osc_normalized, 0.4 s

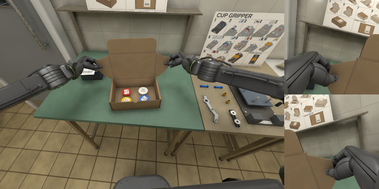R 597 -156 1018, 34 78 -52, 94 -29 17, 0, tips 13 33 104, 18 43 106, 3 44 104, -11 43 103, -24 41 92. L 599 158 1017, 33 -78 -53, -94 -28 -17, 0, tips 13 -32 104, 18 -43 106, 4 -44 105, -10 -44 102, -23 -42 92. Base. Camera 130 -5 1358, 63 -5 -77, -7 -100 0

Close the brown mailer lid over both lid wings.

[-0.025, 0.003, -0.007, 0.038, -0.027, -0.192, 1.00, 0.008, 0.022, -0.034, 0.000, -0.020, -0.022, 0.002, -0.015, -0.009, 0.007, -0.037, -0.023, 0.000, 0.000, 0.000, -0.034, -0.005, -0.005, -0.045, -0.021, 0.192, 0.99, 0.026, -0.095, -0.105, -0.006, 0.072, -0.057, 0.004, 0.039, -0.024, 0.001, 0.013, -0.007, 0.000, 0.000, 0.000, 0.000, 0.000, 0.000]
